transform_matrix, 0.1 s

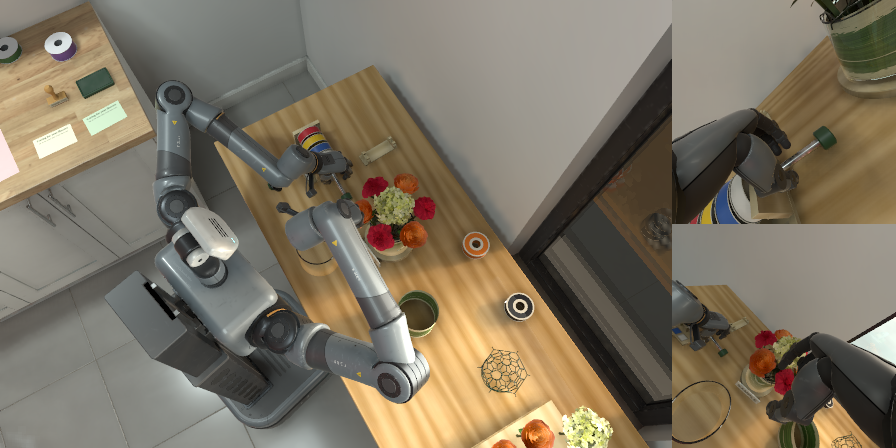R 350 -113 322, 0 1 -100, 100 -1 0, 31, tips 17 13 123, 26 79 125, 6 44 75, -13 40 67. L 510 96 57, 5 6 -100, -95 31 -3, 34, tips 16 -22 123, 26 -72 124, 6 -72 125, -13 -40 67. Base. Camera 42 -502 1558, 22 30 -93, 73 -68 -4
right matrix: 0.007 1.000 0.003 0.350 1.000 -0.007 0.007 -0.113 0.007 0.003 -1.000 0.322; gripper: 0.031; thumb: 0.017 0.013 0.123; index: 0.026 0.079 0.125; middle: 0.006 0.044 0.075; ring: -0.013 0.040 0.067
left matrix: -0.306 -0.951 0.051 0.510 -0.949 0.309 0.062 0.096 -0.074 -0.030 -0.997 0.057; gripper: 0.034; thumb: 0.016 -0.022 0.123; index: 0.026 -0.072 0.124; middle: 0.006 -0.072 0.125; ring: -0.013 -0.040 0.067
base: 0.000 0.000 0.000

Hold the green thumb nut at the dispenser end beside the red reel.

right thumb: 0.017 0.014 0.123; middle: 0.006 0.044 0.074
left matrix: -0.306 -0.951 0.051 0.509 -0.949 0.309 0.062 0.095 -0.074 -0.030 -0.997 0.076; index: 0.026 -0.072 0.125
